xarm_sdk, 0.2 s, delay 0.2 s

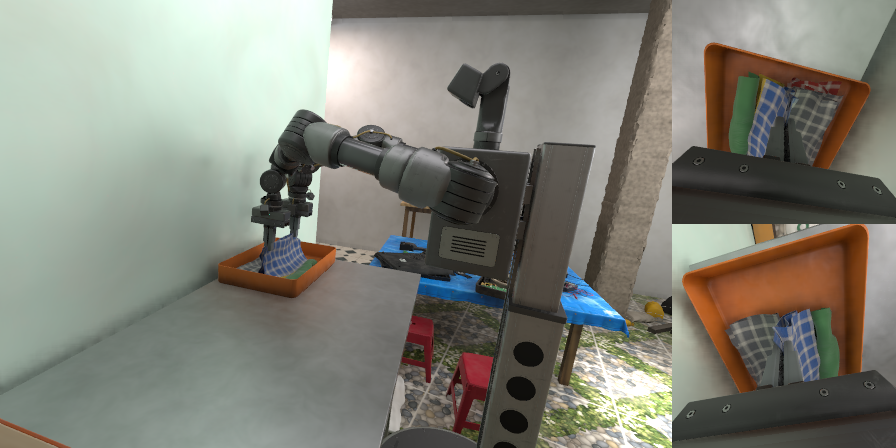R 659 -128 123, 3 1 -100, -99 -13 -3, 3. L 632 69 123, 3 0 -100, 99 13 3, 3. Base. Camera 4 984 452, 39 -89 -21, -90 -42 8
right.set_servo_cartesian([658.9, -127.6, 122.7, -178.1, 0.2, -82.6])
right.set_gripper_position(22)
left.set_servo_cartesian([632.2, 68.6, 122.8, 178.1, 0.1, 97.5])
left.set_gripper_position(26)
base.move(0.0, 0.0, 0.0)

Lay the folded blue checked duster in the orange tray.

right.set_servo_cartesian([685.4, -124.3, 105.3, -175.0, 0.2, -82.5])
right.set_gripper_position(5)
left.set_servo_cartesian([658.9, 72.2, 105.3, 175.0, 0.0, 97.4])
left.set_gripper_position(29)
